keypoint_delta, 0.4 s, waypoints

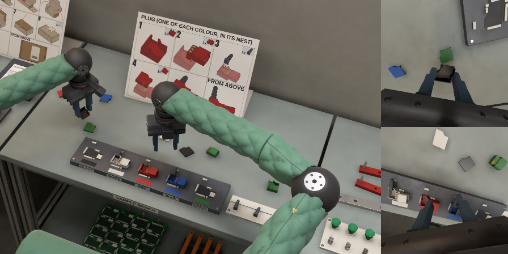R -12 1427 1263, 0 100 0, 99 0 15, 48. L -285 1464 1440, 0 100 1, -73 1 -68, 35. Base. Camera 1532, 3 73 69, 100 -5 0

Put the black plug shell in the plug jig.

R608502480505500474498500523 L527487403517499498481500497 B500500500
